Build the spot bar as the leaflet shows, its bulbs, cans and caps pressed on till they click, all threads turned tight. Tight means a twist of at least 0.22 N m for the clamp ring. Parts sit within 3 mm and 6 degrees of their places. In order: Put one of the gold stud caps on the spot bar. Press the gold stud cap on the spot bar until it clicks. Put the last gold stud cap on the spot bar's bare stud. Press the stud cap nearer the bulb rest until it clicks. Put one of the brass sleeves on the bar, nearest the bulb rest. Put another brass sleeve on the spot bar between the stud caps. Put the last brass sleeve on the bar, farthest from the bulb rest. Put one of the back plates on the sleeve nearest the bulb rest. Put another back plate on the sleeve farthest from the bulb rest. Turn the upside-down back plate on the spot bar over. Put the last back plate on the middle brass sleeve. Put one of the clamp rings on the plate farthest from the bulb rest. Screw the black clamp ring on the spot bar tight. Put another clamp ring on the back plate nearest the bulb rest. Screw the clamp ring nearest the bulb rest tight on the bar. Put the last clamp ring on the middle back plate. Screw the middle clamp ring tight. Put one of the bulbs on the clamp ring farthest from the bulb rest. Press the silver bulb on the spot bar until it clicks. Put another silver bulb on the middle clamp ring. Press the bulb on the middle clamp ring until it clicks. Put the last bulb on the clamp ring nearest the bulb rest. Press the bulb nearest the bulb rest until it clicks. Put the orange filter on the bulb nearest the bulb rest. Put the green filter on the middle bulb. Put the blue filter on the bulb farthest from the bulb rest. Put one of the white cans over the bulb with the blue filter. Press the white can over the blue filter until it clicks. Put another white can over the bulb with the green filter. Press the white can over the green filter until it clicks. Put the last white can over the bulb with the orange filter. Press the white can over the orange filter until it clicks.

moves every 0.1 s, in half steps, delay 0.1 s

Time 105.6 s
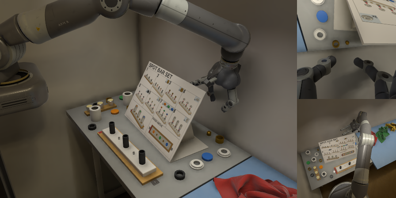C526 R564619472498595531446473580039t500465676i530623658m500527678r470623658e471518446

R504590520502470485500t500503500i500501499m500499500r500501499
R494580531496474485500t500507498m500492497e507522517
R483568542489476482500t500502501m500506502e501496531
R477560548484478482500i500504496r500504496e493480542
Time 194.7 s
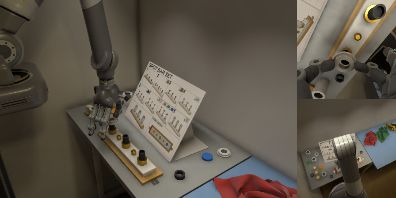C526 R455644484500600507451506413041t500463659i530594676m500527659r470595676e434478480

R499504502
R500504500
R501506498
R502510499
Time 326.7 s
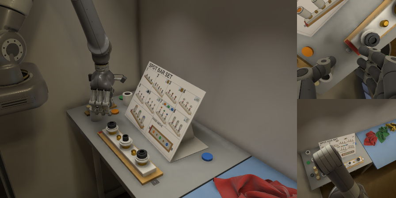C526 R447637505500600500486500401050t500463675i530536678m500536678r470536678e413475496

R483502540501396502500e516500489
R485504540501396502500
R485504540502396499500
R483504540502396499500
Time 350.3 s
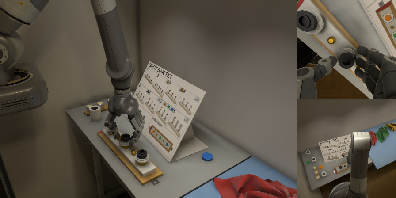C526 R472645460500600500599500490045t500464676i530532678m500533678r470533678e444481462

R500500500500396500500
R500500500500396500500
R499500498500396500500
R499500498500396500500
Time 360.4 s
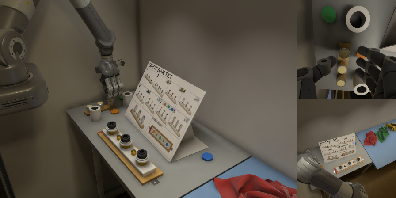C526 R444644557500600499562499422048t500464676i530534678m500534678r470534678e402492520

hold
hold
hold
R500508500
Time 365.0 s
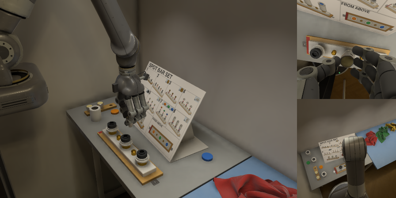C526 R478627464500600501565500424029t500474675i530521677m500526678r470522677e429472470

R540500393
R535506405
R529512421
R520516446
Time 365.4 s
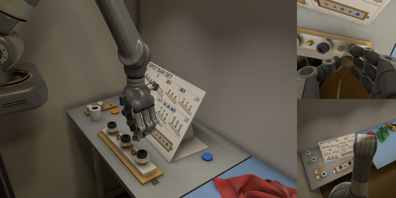C526 R486628441500600501566501425029t500474675i530521677m500526678r470522677e436474458

R512516469
R504510486
hold
hold
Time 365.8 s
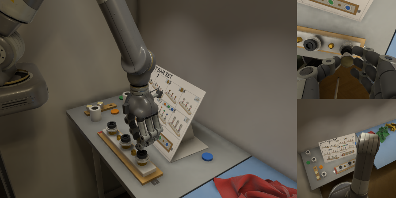C526 R488631435500600501566501425029t500474675i530521677m500526678r470522677e441477454

hold
hold
R500502500498500499500
R500504500497500497500
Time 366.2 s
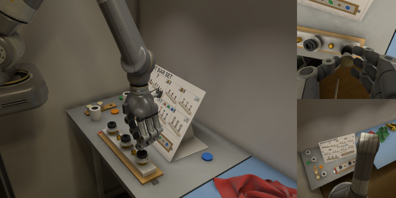C526 R488631435500600500566500425029t500474675i530521677m500526678r470522677e441477454

R501506502
R498508501
R500510500
R500508500
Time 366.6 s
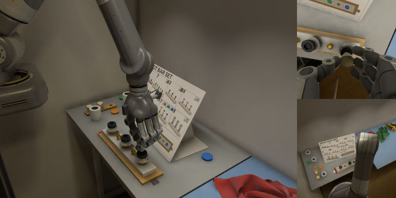C526 R488632435501600499566499425029t500474675i530521677m500526678r470522677e441478454

R500506500
R500504500
R500504500
R500504500
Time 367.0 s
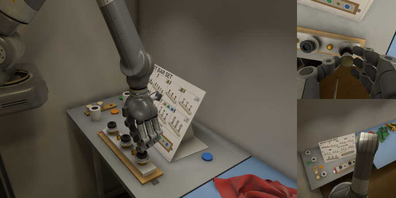C526 R488634435501600499566498425029t500474675i530521677m500526678r470522677e443479454

R500506500
R500508500
R500508500
R499506498
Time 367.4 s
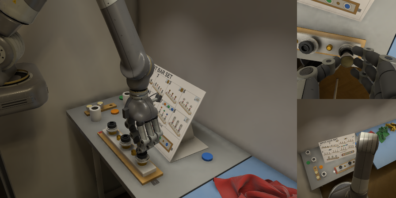C526 R488635435501600499566499425029t500474675i530521677m500526678r470522677e444479454

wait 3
Rt500502499m500496499
Rt500501500m500499500
Rt500499500i500502500m500501500r500502500
Rt500497500i500503500m500503500r500503500
Rt500496500i500505500m500504500r500505500
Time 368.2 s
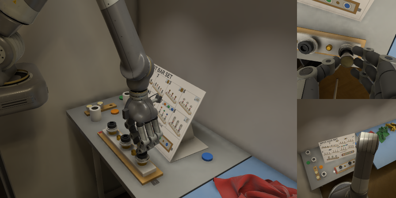C526 R488636435501600499566498425031t500473675i530522677m500528678r470522677e444480454

Rt500494500i500507500m500506500r500507500
Rt500494500i500507501m500503500r500507501
hold
Ri500503501r500503501
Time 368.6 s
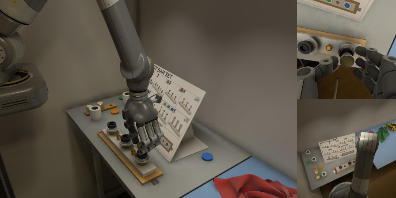C526 R488636435501600499566499425042t500467676i530529677m500532678r470530677e444480453

hold
Ri500502500
Rr500501500
Ri500501500
hold
R500498500
hold
R500496500
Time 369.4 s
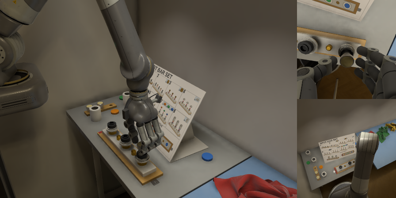C526 R488636435501600499566498425043t500466676i530532678m500532678r470532678e444480454

R500490500
R502484499501500502500
R501478498
R501478498501500502500t500507500i500493500m500493500r500493500
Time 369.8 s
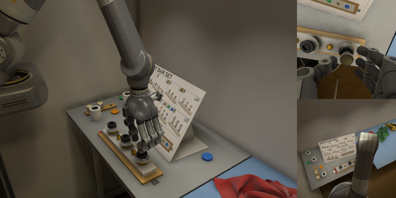C526 R489633435501600499566499425043t500466676i530532678m500532678r470532678e443479454

R500484500t500511500i500489500m500488500r500488500
R502492499t500511500i500489500m500488500r500488500
R502496499t500511500i500488500m500488500r500488500
Rt500508500i500493500m500497500r500498500
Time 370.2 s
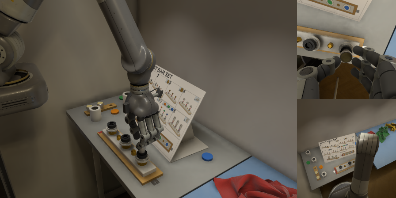C526 R489630434500600500566500425023t500475676i530522678m500521678r470521678e441477454

R500500500t500505498i500498499m500497499r500497499
R500502500t500501500i500498500m500497500r500497500
Rt500504500i500496500m500495500r500495500
R500502500t500502501
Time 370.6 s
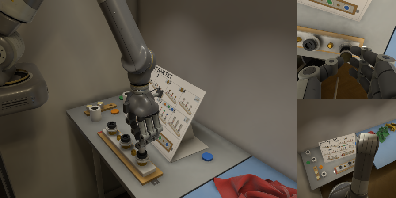C526 R489630434500600500566500425012t500481675i530517678m500516678r470516678e441477454

Rt500503501
Rt500504498i500497499m500497499r500497499
R500502500t500513494i500493497m500492497r500492497
R500504500t500502500i500499500m500499500r500499500
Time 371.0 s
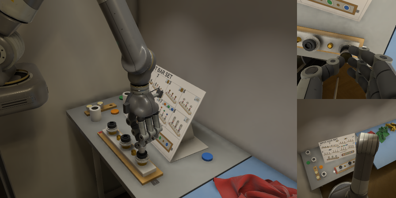C526 R489630434500600500566500425004t500485675i530512677m500512678r470513677e441477454

R500508500t500506498i500497499m500497499r500497499
R500512500t500507498i500497500m500496499r500498500
R500512500t500496502i500503501m500502501r500503501
R500510500m500503501
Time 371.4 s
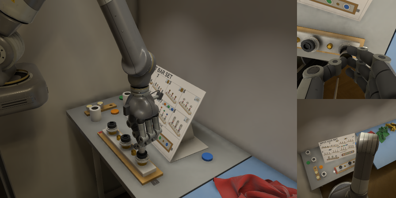C526 R489632434500600500566500425000t500491673i530508676m500510677r470509676e442478454

R499514502
R499516502t500494503i500502501m500505502r500502501
R501520502
R500522500t500492504m500506503
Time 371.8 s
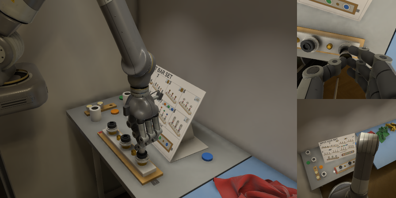C526 R489633434500600500566500425000t500490673i530513678m500510676r470513678e443478454

Rt500491504
Rt500490505m500507504
Rt500489505
Rt500488506m500508505
R499514502t500478505i500508500m500518504r500508500
R499504502t500466505i500517500m500528504r500516500
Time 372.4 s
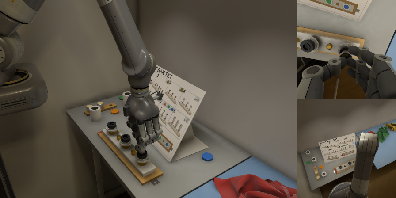C526 R489633434500600500566500425000t500489673i530513678m500509676r470513678e443479454

R497490503t500458502i500520500m500531502r500520500
R498470501t500474500i500515500m500524499
R497460505t500497498m500505498
R490476517500498500500t500508499m500497499
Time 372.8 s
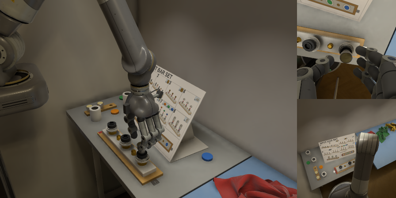C526 R489630435500600500566500425061t500454677i530531678m500539679r470531678e440477455

R483492536500494500500t500510499m500494500
R473498558500492500500m500496500
R460500578500490500500
R452500593501488502500
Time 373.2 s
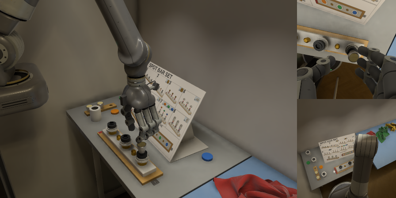C526 R485626442500600500569500428051t500462676i530534678m500536678r470534678e435473458

R448500602501486502500
R447502603500486500500
R447500603500486500500
R447500605501486502500
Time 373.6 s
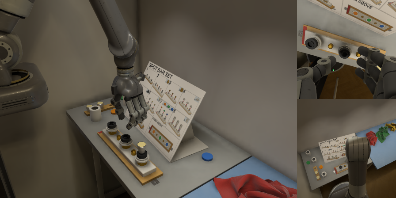C526 R474626464500600500576499435049t500463676i530534678m500535678r470534678e427470468

R449500604502488499500
R447500605502488499500
R447500603501486502500
R449500604501486502500
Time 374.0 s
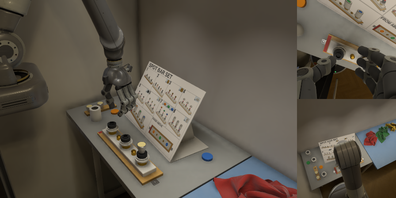C526 R463626488501600500582499443049t500463676i530534678m500535678r470534678e418469478

R449500604500486500500
R447500603502486499500
R447506603502488501500
R449516604501488502500
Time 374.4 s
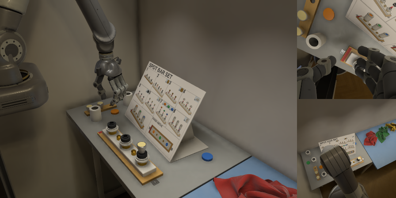C526 R451626511501600499588499452049t500463676i530534678m500535678r470534678e410470489

R449530604500486500500
R447546605502486499500
R451556597502488499500
R459558583502488501500
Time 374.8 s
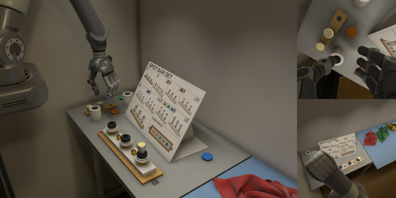C526 R439633535500600499592499461049t500463676i530534678m500535678r470534678e405477503

R468550563502490501500
R481534541502494499500
R490518522
hold
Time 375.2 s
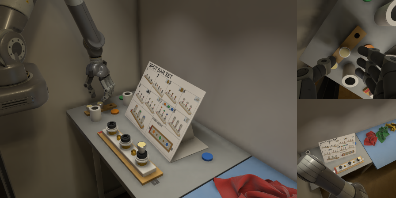C526 R432644549500600499595500468049t500463676i530534678m500535678r470534678e403487515

hold
hold
R500500500
R500504500
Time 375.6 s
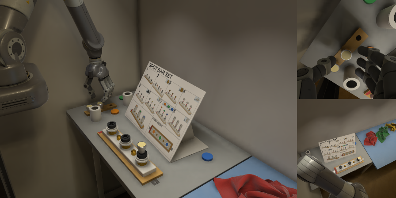C526 R432644550500600500595500468049t500463676i530534678m500535678r470534678e403487515

R502512499
R501524498
R499538498
R500540500
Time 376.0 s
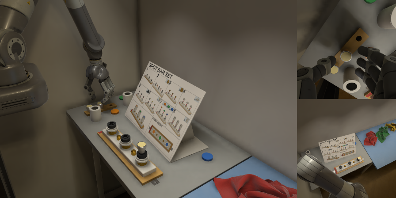C526 R432647550500600500595500468049t500463676i530534678m500535678r470534678e404489517

R500530500
R500518500
hold
hold
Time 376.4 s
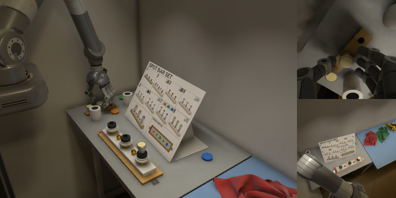C526 R432654550500600500595500468049t500463676i530534678m500535678r470534678e407494520

hold
Rt500508500i500492500m500492500r500492500
Rt500512500i500488500m500487500r500488500
Rt500512500i500489500m500488500r500489500
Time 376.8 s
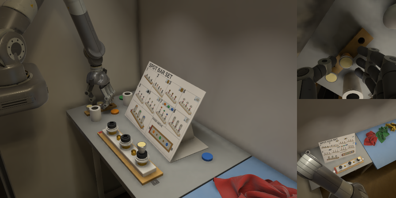C526 R432654550500600500595500468042t500466676i530531678m500531678r470531678e407494520

Rt500503499i500498499m500498499r500498499
Rt500505498i500499499m500498498r500499499
Rt500506498i500499499m500496498r500499499
hold
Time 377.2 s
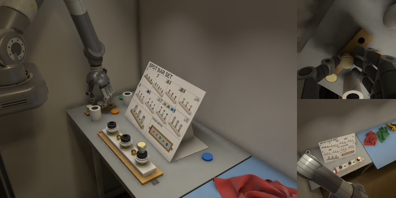C526 R432654550500600500595500468031t500473675i530524677m500527678r470524677e407494520

Rm500495499r500498500
Ri500498500m500494499r500498500
Rm500493499
hold
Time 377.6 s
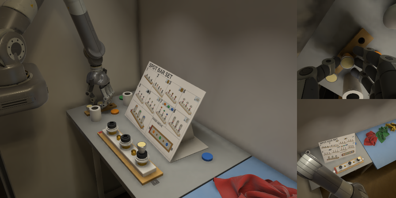C526 R432654550500600500595500468030t500474675i530522677m500527678r470522677e407494520

R500494500r500499500
R500484500
R499468498
R499444498
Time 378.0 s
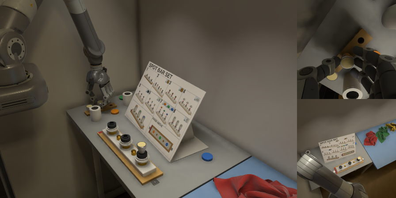C526 R432652550500600500595500468030t500474675i530522677m500527679r470521677e406493520

R502426493
R508416483
R515420466
R524434447
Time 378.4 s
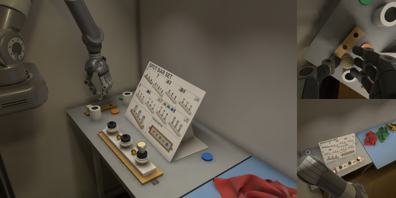C526 R433635548500600500595500468030t500474675i530522677m500527679r470521677e401482511

R535456425
R542478409
R546494401
R547500397
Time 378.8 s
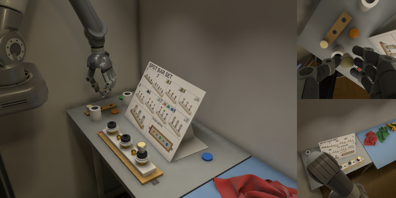C526 R441627530500600500595500468030t500474675i530522677m500527679r470521677e403473498

R547500397
R545498397
R545500397498498501500t500505499i500499500m500492498
R547500397
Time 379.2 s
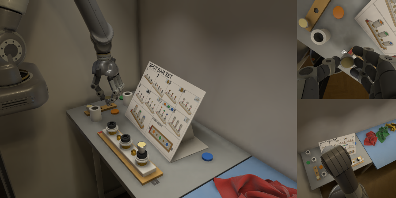C526 R451627507500600500595500468030t500474675i530522677m500527679r470521677e411470487

R547500397
R547500397
R545500397
R546500399
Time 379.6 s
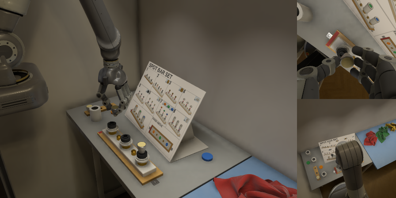C526 R461627484500600500595500469030t500474675i530521677m500527679r470521677e420468475

R544504406
R537510419
R528514438
R518516461
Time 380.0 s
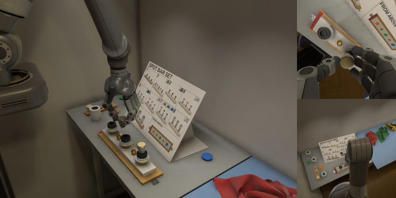C526 R470629464499600500595501469030t500474675i530521677m500527679r470521677e427470465

R510514478
hold
hold
hold
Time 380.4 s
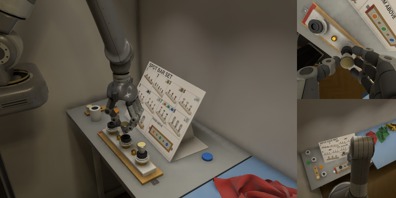C526 R472631460500600500595500469030t500474675i530521677m500527679r470521677e431472462

hold
R500502500499500498500
R500506500498500494500
R499508502498500494500
